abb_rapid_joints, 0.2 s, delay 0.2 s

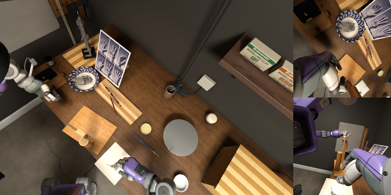R joints -38 46 89 118 149 -83 -43, 239 -364 140, 2 59 -81, 74 53 41, 11, tips 15 28 125, 15 65 125, 7 43 74, -10 40 66. L joints 132 15 -80 62 -56 89 -85, 540 -84 177, -60 -74 -30, -34 -11 94, 13, tips 17 -27 106, 17 -67 108, 6 -43 74, -10 -40 66. Torso joints 263. Camera 274 -386 870, 39 -14 -91, -4 -99 14
T_ROB_R: MoveAbsJ [-38.2,46.4,89.4,118.1,149.2,-83.1,-43.3], vmax, fine, tool0;
T_ROB_R: g_MoveTo 11.4;
T_ROB_R: Set_thumb [14.8,28.0,124.5];
T_ROB_R: Set_index [15.1,65.4,125.1];
T_ROB_R: Set_middle [6.6,43.5,74.0];
T_ROB_R: Set_ring [-9.6,40.2,65.9];
T_ROB_L: MoveAbsJ [132.2,15.1,-79.8,62.3,-56.5,89.3,-84.6], vmax, fine, tool0;
T_ROB_L: g_MoveTo 12.6;
T_ROB_L: Set_thumb [17.2,-27.3,106.5];
T_ROB_L: Set_index [17.3,-66.5,107.9];
T_ROB_L: Set_middle [5.8,-43.1,74.3];
T_ROB_L: Set_ring [-10.0,-40.1,65.9];
Set_torso [263.1];

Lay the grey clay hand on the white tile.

Stop;
